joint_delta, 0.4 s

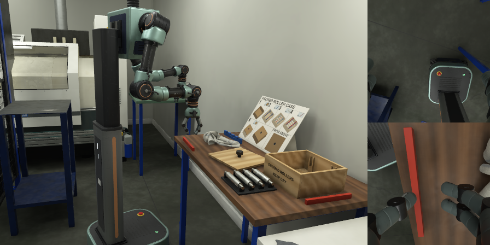R joints -21 0 112 0 -91 20, 303 -238 75, 0 0 -100, 94 -33 0, 29, tips 0 -24 145, 12 23 146, -12 23 146. L joints 24 0 77 0 -101 90, 546 239 159, 0 0 -100, 0 -100 0, 126, tips 0 75 145, 12 -74 147, -12 -74 147. Torso joints 945. Base. Camera -624 -1506 525, 55 80 -24, 83 -56 3

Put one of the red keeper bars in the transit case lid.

R455528531522509515501t500500499i500501500m500501500 L502500495500502500500 B500500500
